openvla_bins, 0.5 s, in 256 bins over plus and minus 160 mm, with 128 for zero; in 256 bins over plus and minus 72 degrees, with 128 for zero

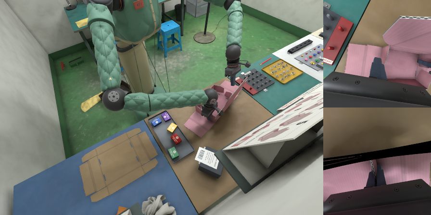R 311 67 1002, 23 62 75, -65 67 -36, 2. L 476 -159 1029, 24 81 53, -74 50 -44, 0. Base. Camera 905, -9 -57 -81

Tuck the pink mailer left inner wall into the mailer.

126 130 128 139 136 120 0 178 73 146 125 92 160 0 128 128 128
